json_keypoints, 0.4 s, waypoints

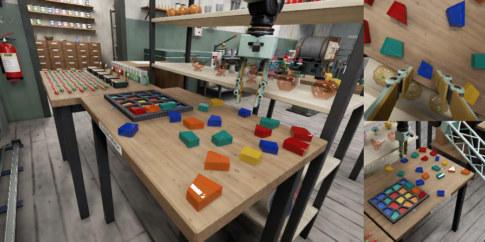R 1066 -204 873, 3 1 -100, -36 93 0, 59. Camera 384 -637 1073, 58 72 -38, 80 -60 6
{"arm": {"points": [1063.1, -204.8, 992.8, 1080.5, -240.7, 872.9, 1051.9, -167.3, 872.7]}}

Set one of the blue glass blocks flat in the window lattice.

{"arm": {"points": [1063.6, -205.1, 959.8, 1080.2, -237.7, 839.7, 1053.4, -169.0, 840.0]}}
